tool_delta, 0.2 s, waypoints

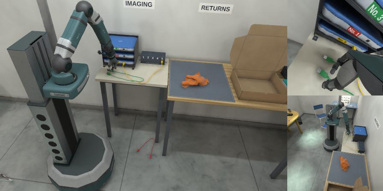R -242 910 1406, -18 94 -30, 48 35 81, 20, tips 20 6 125, 20 41 116, 6 40 64. Base. Camera 1740, 1 64 77, 100 -2 0

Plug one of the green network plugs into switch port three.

R508505509500499498499t500500500i500499500m500501500 B500500500
